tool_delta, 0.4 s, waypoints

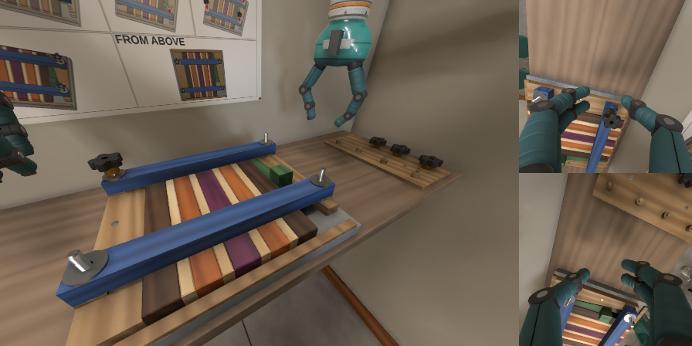R 138 95 366, -1 100 1, 81 1 -59, 44, tips 0 -31 146, 12 30 147, -12 30 147. L -264 83 165, 0 100 1, -64 0 77, 44, tips 0 31 145, 12 -30 147, -12 -30 146. Base. Head -22 33. Camera 210, 0 55 84, 100 0 0

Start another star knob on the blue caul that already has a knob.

R584554506500500443501t500499500i500500500m500500500 L443515502500499418501t500500500i500500500m500500500 B500500500
